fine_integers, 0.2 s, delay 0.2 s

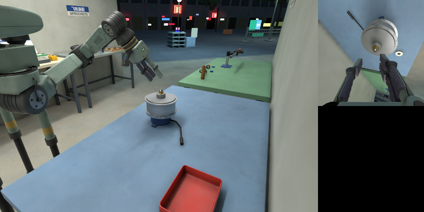R 639 269 1035, 51 32 -80, -81 49 -32, 46. Base. Camera 851 -433 1234, -24 87 -43, 96 26 0
63882,26914,103511,-13269,21137,22,4582,0,0,0

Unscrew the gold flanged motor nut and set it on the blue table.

65104,27878,102451,-12623,25224,477,4583,-1,3,0
